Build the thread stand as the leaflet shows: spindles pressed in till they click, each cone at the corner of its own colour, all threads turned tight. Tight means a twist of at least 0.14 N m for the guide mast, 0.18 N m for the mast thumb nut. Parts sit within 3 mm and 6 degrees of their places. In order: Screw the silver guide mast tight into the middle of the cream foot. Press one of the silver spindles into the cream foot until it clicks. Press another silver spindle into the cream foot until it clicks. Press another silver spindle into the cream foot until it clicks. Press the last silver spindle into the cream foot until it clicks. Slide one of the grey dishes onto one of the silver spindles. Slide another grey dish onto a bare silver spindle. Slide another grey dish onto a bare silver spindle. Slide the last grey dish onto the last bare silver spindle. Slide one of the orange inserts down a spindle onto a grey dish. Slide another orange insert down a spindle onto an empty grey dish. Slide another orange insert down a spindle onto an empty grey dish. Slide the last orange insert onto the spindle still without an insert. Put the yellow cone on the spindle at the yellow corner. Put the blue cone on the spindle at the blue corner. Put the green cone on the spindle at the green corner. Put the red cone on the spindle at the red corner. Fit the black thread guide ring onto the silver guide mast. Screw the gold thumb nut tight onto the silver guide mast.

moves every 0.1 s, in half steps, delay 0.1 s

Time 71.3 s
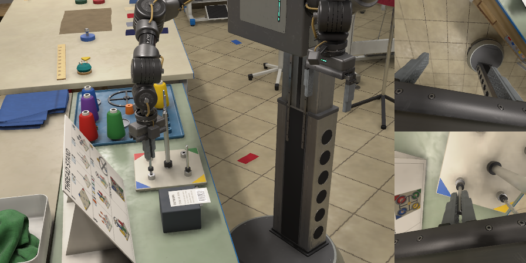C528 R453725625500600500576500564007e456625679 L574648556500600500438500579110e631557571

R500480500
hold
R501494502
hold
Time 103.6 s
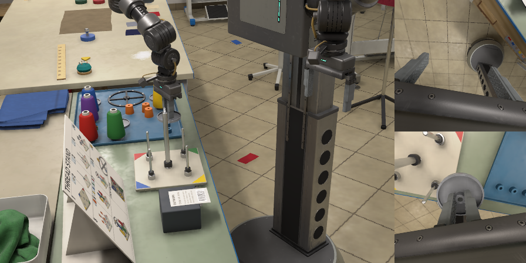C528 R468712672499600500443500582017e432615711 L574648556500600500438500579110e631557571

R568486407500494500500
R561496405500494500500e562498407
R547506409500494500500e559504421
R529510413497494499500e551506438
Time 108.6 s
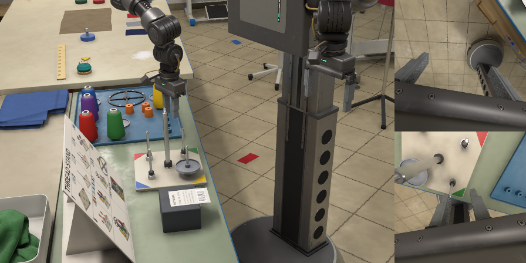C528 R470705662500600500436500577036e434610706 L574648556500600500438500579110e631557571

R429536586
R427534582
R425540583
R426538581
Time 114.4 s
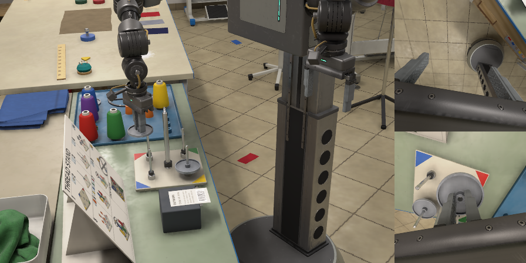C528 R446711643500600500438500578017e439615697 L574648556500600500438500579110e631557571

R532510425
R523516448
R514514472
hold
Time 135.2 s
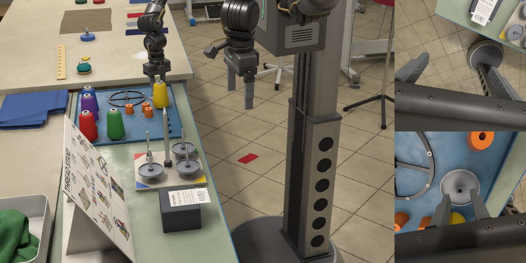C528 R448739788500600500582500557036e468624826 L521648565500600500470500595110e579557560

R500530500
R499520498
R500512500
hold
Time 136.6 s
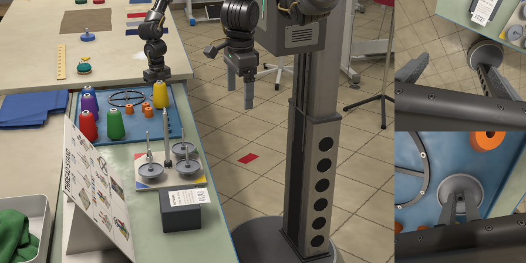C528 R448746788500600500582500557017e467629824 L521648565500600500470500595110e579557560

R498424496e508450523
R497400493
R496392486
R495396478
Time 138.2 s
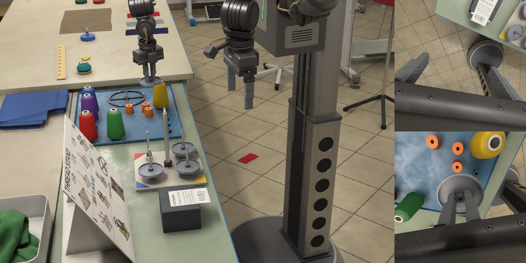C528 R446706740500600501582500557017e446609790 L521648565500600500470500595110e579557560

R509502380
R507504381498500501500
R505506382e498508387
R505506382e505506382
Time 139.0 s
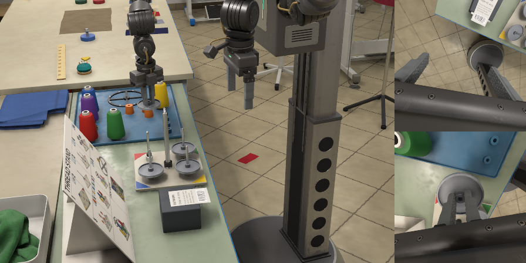C528 R448708688500600500582500557017e445614742 L521648565500600500470500595110e579557560

R502512385
R501512393
R501514412
R500514436
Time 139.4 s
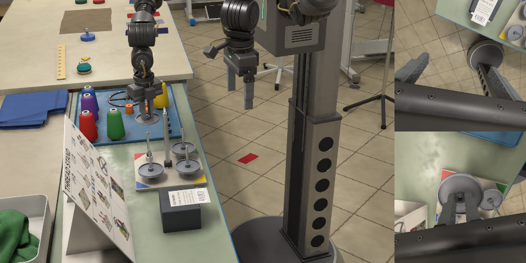C528 R449711664500600500582499557017e454616719 L521648565500600500470500595110e579557560

R501512462
hold
R499500498
hold
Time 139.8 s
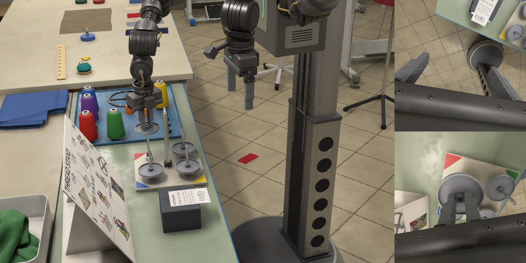C528 R449713654500600500582500557017e460619709 L521648565500600500470500595110e579557560

hold
R498504501
R498508501
R499516503
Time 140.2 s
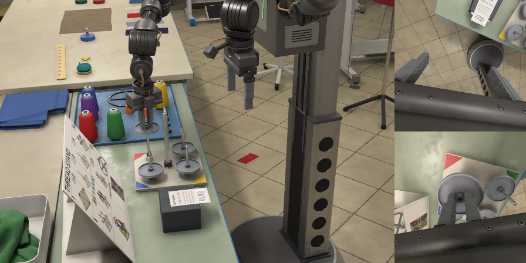C528 R449713655500600500582500557017e460619709 L521648565500600500470500595110e579557560

R499522503
R501542502
R500562500
R500576500
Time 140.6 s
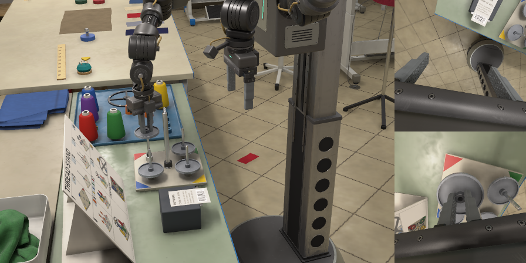C528 R449718655500600500582500557017e461623708 L521648565500600500470500595110e579557560

R500572500
R500558500
R500538500
R500522500
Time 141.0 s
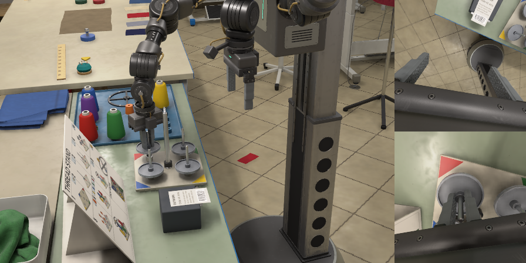C528 R449733655500600500582500557017e466633705 L521648565500600500470500595110e579557560

R501512502500500500519
R500504500
hold
R500500500
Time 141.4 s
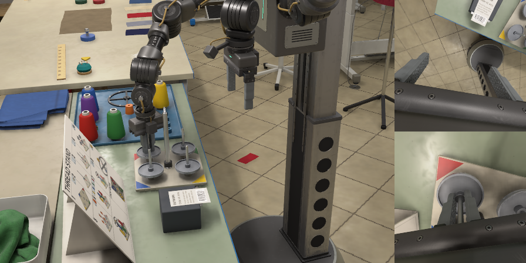C528 R449736655500600500582500557017e468636704 L521648565500600500470500595110e579557560

hold
hold
hold
hold
R500470500
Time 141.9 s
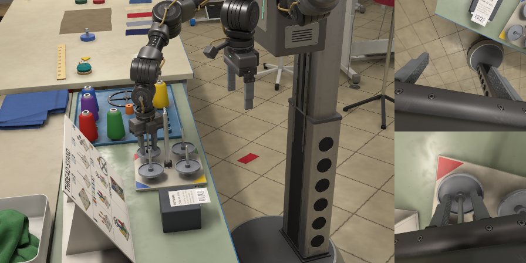C528 R449736655500600500582500557036e468636704 L521648565500600500470500595110e579557560

R500438500
R498410501e463430521
R500402504e466424522
R500412509500502500500
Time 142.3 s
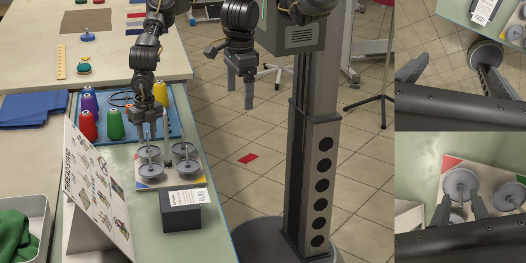C528 R449723655500600500582500557036e463628707 L521648565500600500470500595110e579557560

R502434519
R501456543
R499466568499502498517
R498478595
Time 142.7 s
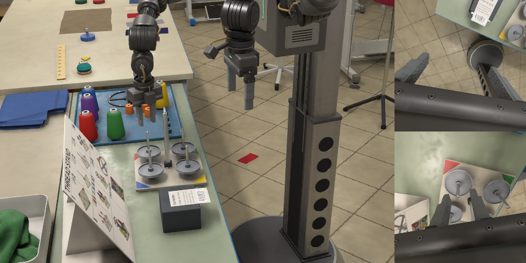C528 R449710661499600500582501557036e456617714 L521648565500600500470500595110e579557560

R499486612502504499500
R500494618502504499500e461488609
R500498620e467492613
R501502622501504497500e473496612
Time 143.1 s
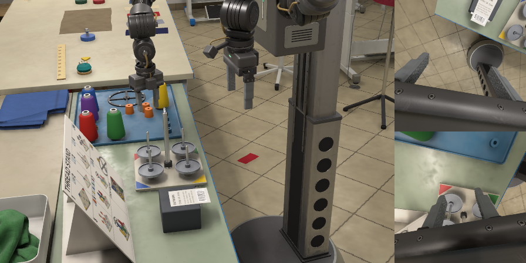C528 R449708683499600500584501555053e447614735 L521648565500600500470500595110e579557560

R503504621e482496617
R500506620500504500500
R498508621500504500500
R500510620502504499500
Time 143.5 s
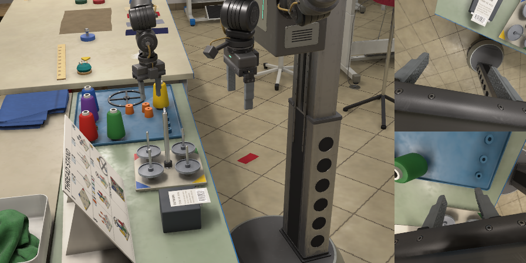C528 R449708708499600499585501552053e442613759 L521648565500600500470500595110e579557560

R500508620502504499500
R500506618500504500500
R498506619500504500500e527494615
R498508621502504499500e533490614
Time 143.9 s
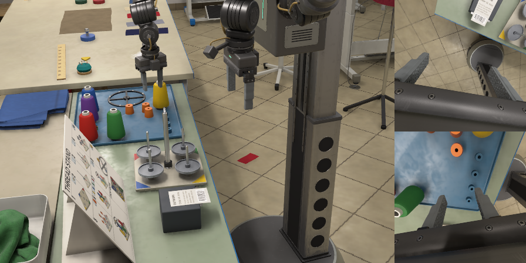C528 R449710732499600500587501550053e445614784 L521648565500600500470500595110e579557560

R498508621500504500500
R498510621500504500500
R498512619500506500500
R499518616
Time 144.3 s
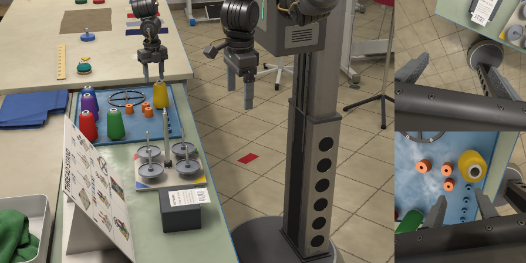C528 R448712757499600500588501547053e453613808 L521648565500600500470500595110e579557560

R497522617502504499500
R496530615502504499500e562504577
R495538613500504500500e559502566
R496546611500504500500
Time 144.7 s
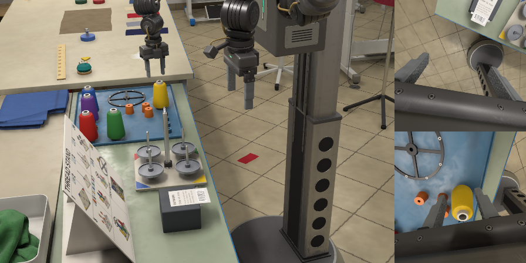C528 R448717781500600500590500545053e466615826 L521648565500600500470500595110e579557560

R497548606
R498552599501504502500
R500550590
R498542571
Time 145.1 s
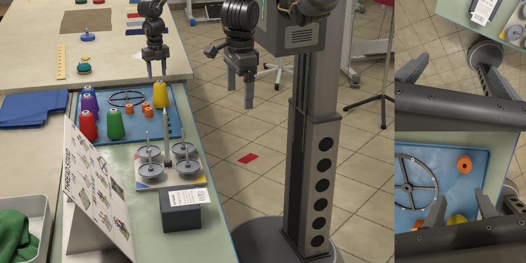C528 R447728803500600500591500542053e477617836 L521648565500600500470500595110e580557560

R499530546
R500516524
hold
hold
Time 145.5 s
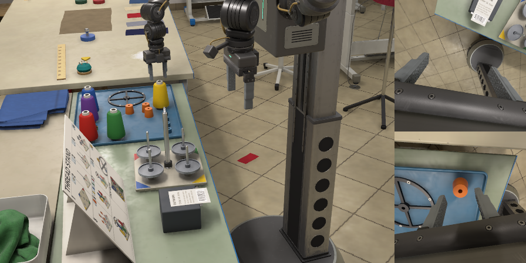C528 R447733811500600500591500542053e480619839 L521648565500600500470500595110e579557560

hold
hold
R500532500
R499560498
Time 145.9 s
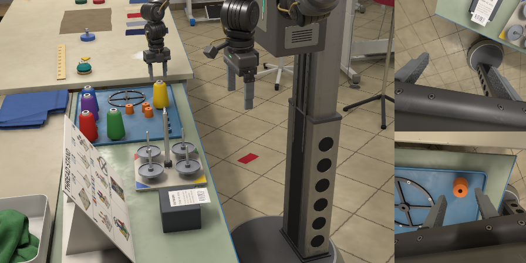C528 R447733811499600500591501542053e480619839 L521648565500600500470500595110e579557560

R499560498
R499538498
R502520499
R502510499
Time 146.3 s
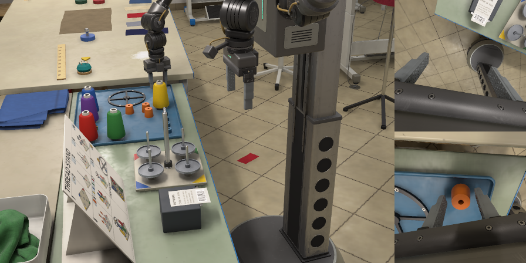C528 R447744811500600500591500542053e477625835 L521648565500600500470500595110e579557560

R501504502
hold
hold
R500500500500502500460
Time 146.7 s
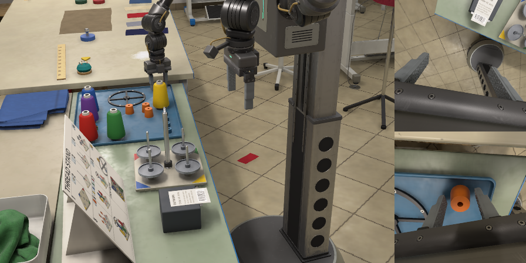C528 R447745811500600500591500542053e476626834 L521648565500600500470500595110e579557560

R500500500500502500460
R502500499500500500460
R500500500500500500460
R500500500500500500464
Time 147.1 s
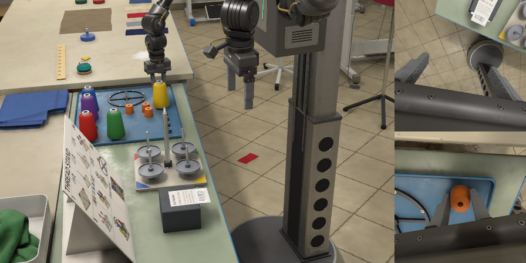C528 R447745811500600500591500542034e476626834 L521648565500600500470500595110e579557560

hold
R499498498
R498486495
R491472484
R476460460
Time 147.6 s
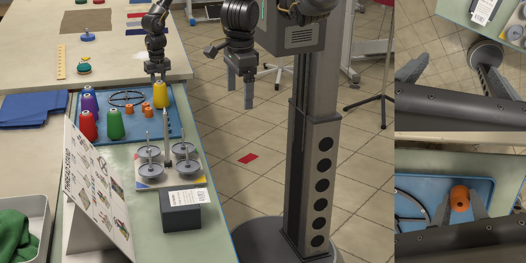C528 R447744811500600500591500542034e476625835 L521648565500600500470500595110e579557560

R461454436
R453452418
R453454407
R457458403
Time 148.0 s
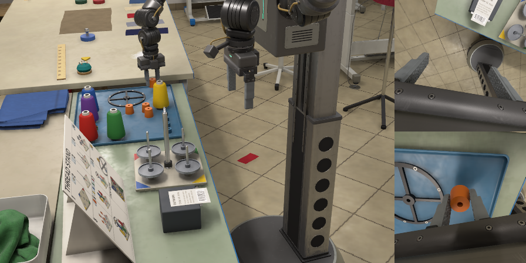C528 R440735799499600500591501541034e471623831 L521648565500600500470500595110e579557560

R463458401
R468460398
R474462396
R481466392499502498500
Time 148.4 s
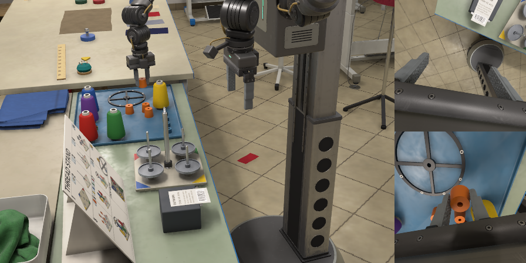C528 R432727779499600500591500541034e461621819 L521648565500600500470500595110e579557560

R487468392
R493470389
R502474390e462492418
R509476391e465490415
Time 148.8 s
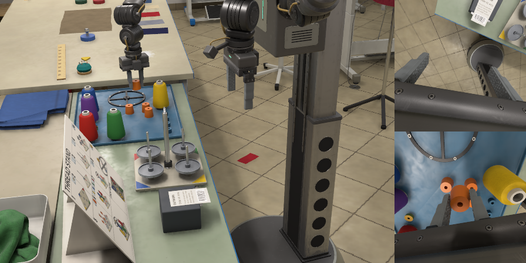C528 R429720757500600500591500541034e452620804 L521648565500600500470500595110e579557560

R513478390
R515482391
R519482389
R524486391
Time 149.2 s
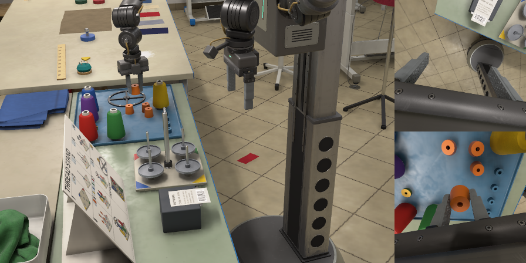C528 R431715734500600500591500541034e446619786 L521648565500600500470500595110e579557560

R527488392
R527488392500502500500e492498397
R529490391e497492394
R530490389e503480392
